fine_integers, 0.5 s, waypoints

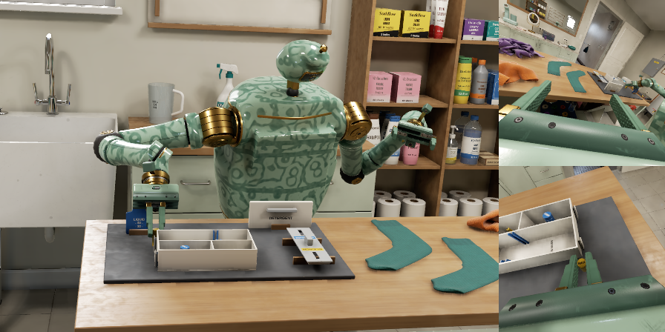R 490 -543 49, 70 -21 -68, -29 -96 0, 15. L 284 366 179, 79 -61 -7, -59 -78 19, 110. Base. Camera 2038 -1064 652, -87 43 -26, 43 90 5
48952,-54346,4942,27443,-4016,11965,1482,28363,36613,17927,19100,-4559,16622,11000,0,0,0

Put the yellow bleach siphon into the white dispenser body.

52218,-51854,12289,27441,-4004,11979,28,28344,36627,17933,19100,-4556,16621,11000,-1,1,4
